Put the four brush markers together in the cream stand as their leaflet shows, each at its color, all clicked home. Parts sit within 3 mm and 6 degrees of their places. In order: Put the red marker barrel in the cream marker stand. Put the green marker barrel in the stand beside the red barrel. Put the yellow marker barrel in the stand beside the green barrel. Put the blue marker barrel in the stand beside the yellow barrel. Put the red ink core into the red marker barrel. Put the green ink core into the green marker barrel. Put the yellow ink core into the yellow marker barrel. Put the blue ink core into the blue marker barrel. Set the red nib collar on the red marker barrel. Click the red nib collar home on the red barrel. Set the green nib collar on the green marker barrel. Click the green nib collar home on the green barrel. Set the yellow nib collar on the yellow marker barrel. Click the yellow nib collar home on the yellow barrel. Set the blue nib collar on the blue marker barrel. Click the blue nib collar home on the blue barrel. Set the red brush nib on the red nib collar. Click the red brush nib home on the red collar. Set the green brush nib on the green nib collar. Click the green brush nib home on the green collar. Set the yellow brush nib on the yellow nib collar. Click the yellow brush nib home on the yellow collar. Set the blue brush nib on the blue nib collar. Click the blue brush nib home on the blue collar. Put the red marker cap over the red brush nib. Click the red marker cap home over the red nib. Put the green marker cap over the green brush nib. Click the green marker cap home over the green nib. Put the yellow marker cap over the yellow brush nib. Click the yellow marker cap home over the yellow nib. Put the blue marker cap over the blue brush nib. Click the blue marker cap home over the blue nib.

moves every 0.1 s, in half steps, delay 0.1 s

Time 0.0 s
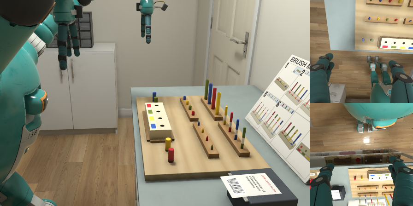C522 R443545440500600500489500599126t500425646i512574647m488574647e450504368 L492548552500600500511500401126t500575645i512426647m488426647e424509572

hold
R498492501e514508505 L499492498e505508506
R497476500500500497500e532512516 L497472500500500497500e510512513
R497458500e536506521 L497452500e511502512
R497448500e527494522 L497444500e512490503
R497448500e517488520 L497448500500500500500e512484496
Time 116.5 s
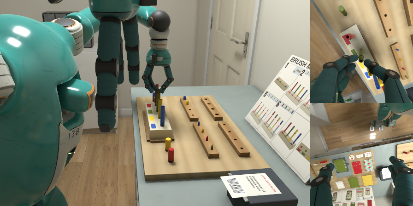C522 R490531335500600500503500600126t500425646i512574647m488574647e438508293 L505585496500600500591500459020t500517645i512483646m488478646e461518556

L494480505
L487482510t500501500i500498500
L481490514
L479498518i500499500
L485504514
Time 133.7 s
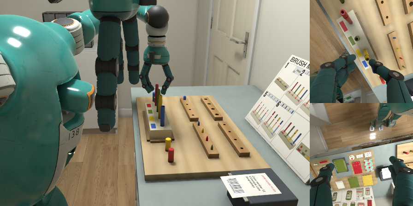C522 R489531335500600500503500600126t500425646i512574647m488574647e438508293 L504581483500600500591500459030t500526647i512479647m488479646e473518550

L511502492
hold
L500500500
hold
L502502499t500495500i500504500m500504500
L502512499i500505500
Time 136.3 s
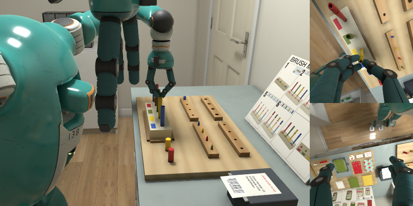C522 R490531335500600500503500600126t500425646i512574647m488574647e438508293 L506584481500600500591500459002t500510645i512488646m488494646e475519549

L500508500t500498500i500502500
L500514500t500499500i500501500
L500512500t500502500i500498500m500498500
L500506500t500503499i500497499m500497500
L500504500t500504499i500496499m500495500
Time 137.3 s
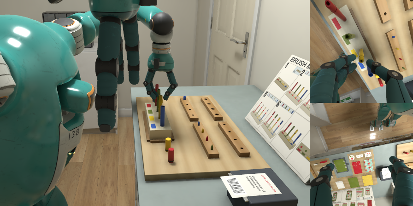C522 R490531335500600500503500600126t500425646i512574647m488574647e438508293 L506585481500600500591500459024t500521646i512479647m488481647e475519549

L503470508
L508464517
L517472540
L528486564
L535500584
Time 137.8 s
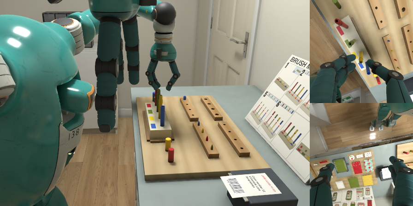C522 R490531335500600501503499600126t500425646i512574647m488574647e438508293 L510578490500600500591500459025t500522646i512479647m488479646e469518552

L540510593
L543518598
L544524599
L543530600e476502511
L542534599
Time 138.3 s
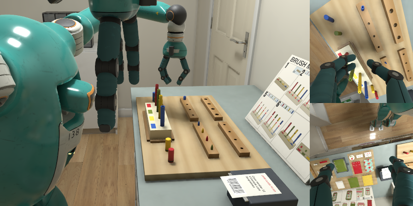C522 R490531335500600501503499600126t500425646i512574647m488574647e438508293 L521583516499600500591500459025t500522646i512479647m488479646e460519557

L542536596
L540542593
L538540584
L532540573
L524540555
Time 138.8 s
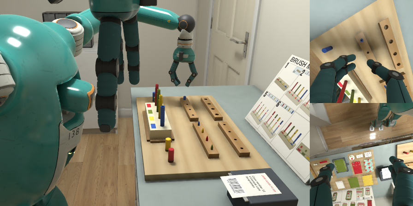C522 R490531335500600500503500600126t500425646i512574647m488574647e438508293 L531594540499600500591500459026t500522646i512479647m488479646e461523558

L515540536
L508536517
L502528506
L500518500
L500512500
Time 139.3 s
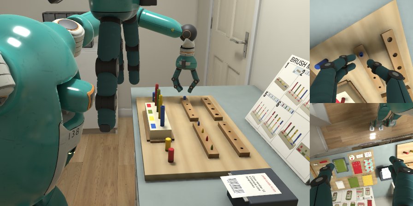C522 R490531335500600500503500600126t500425646i512574647m488574647e438508293 L533602545500600500591500459026t500522646i512479647m488479646e463526557

L502508499
hold
hold
hold
L499514498t500495500i500505500m500504500
L499526498
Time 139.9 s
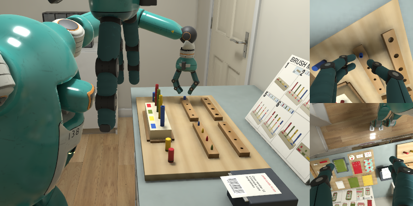C522 R490531335500600500503500600126t500425646i512574647m488574647e438508293 L534603545500600500591500459025t500522646i512479647m488479646e463527557

L499530498i500505500m500504500
L500526500t500498499i500501500m500501500
L500518500t500495498i500503499m500503499
L500510500t500499500i500501500m500502500
Lt500501500
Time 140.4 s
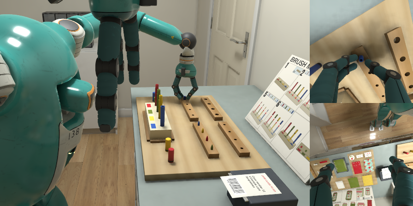C522 R490531335500600500503500600126t500425646i512574647m488574647e438508293 L534610545500600500591500459014t500515645i512484646m488484646e464529557

Lt500502501
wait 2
Lt500497500i500504499m500497501
hold
Lt500497500m500498500
Lt500496500i500504499m500499500
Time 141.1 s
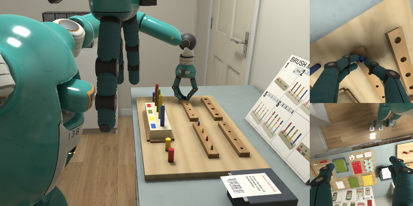C522 R490531335500600500503500600126t500425646i512574647m488574647e438508293 L534610545500600500591500459012t500514645i512487646m488483647e464529557

Lt500496499
Lt500496499i500504499
Lt500495499
Lt500496499i500504498
hold
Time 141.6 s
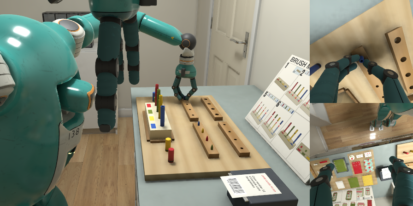C522 R490531335500600500503500600126t500425646i512574647m488574647e438508293 L534610545500600500591500459009t500511645i512488646m488482647e464529557

Lt500498499
hold
hold
L500492500
L500484500e499486498
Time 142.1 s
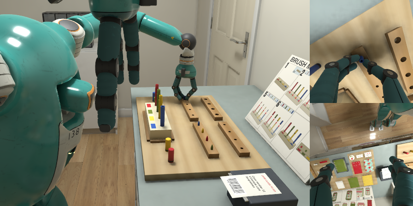C522 R490531335500600500503500600126t500425646i512574647m488574647e438508293 L533610545500600500591500459009t500511645i512488645m488482647e464529557

L499470496
L496460488
L489456468
L483456448
L478456431
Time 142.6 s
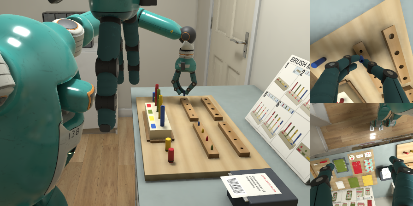C522 R490531335500600500503500600126t500425646i512574647m488574647e438508293 L532601540500600500591500459009t500511645i512488645m488482647e462524557

L474456419
L471458414
L471460414
L472462413
L471464412
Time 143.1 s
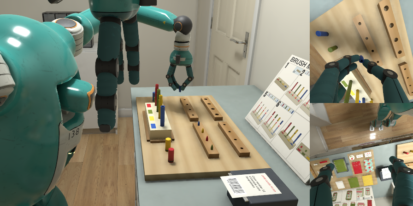C522 R490531335500600500503500600126t500425646i512574647m488574647e438508293 L525589518500600501591500459009t500511645i512488645m488482647e462521556

L471466412
L471468412e532488483
L470470410e538486477
L470470410e543486470
L470472410
